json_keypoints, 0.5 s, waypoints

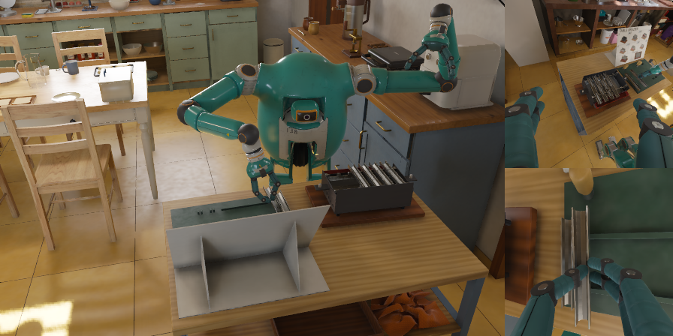R 535 -127 68, 18 29 -94, 33 -92 -22, 0, tips 0 -9 145, 12 6 146, -12 7 146. L 269 421 430, 72 -26 -65, -24 -96 12, 126, tips 0 75 145, 12 -74 147, -12 -74 147. Base. Camera 1813 -82 940, -86 -7 -51, -6 100 -3
{"right": {"points": [513.3, -162.2, 181.1, 531.9, -118.2, 70.5, 538.6, -136.5, 66.2], "thumb": [0.0, -9.2, 144.7], "index": [11.5, 6.4, 146.1], "middle": [-11.5, 6.8, 146.2]}, "left": {"points": [183.2, 451.8, 507.9, 251.9, 350.2, 439.5, 286.8, 490.9, 421.4], "thumb": [0.0, 75.1, 145.4], "index": [11.5, -74.1, 146.5], "middle": [-11.5, -74.1, 146.5]}, "base": [0.0, 0.0, 0.000]}

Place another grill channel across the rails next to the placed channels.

{"right": {"points": [513.3, -162.6, 210.2, 531.7, -118.6, 99.6, 538.3, -136.9, 95.2], "thumb": [0.0, 9.9, 134.6], "index": [11.5, -8.7, 139.1], "middle": [-11.5, -8.3, 139.2]}, "left": {"points": [183.7, 451.4, 507.9, 252.4, 349.8, 439.4, 287.2, 490.5, 421.3]}}
